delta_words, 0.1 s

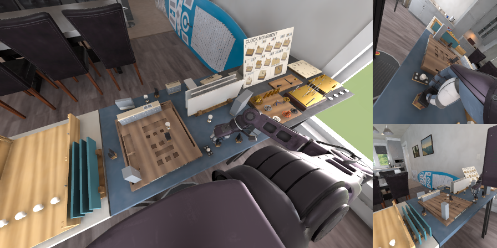R 155 569 259, -6 100 -1, -99 -6 -13, 17, tips 13 25 104, 20 54 105, 5 54 105, -9 33 55, -18 33 50. Base. Head -25 58. Camera 629, 0 85 53, 100 0 0

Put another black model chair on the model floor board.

R right 0 close 3t500502501i500495500m500496500r500500500l500500499 B500500500 E501500
